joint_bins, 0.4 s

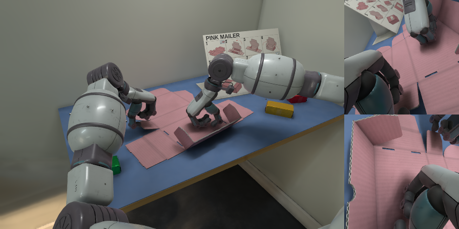R joints 102 21 -74 78 75 -78 -21, 799 29 -6, -7 -32 -94, 26 91 -33, 0, tips 24 25 133, 29 40 103, 6 43 101. L joints 80 33 -26 77 73 -82 -44, 864 253 30, 4 -5 -100, -47 88 -6, 0, tips 23 -22 135, 29 -40 103, 8 -42 103. Torso joints 362. Base. Camera 127 387 541, 80 -26 -54, -31 -95 0

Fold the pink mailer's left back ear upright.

128 128 128 127 128 128 128 0 128 128 128 128 128 128 129 127 131 135 125 127 128 126 124 134 1 128 128 128 128 128 128 128 128 128 128 128 128 128
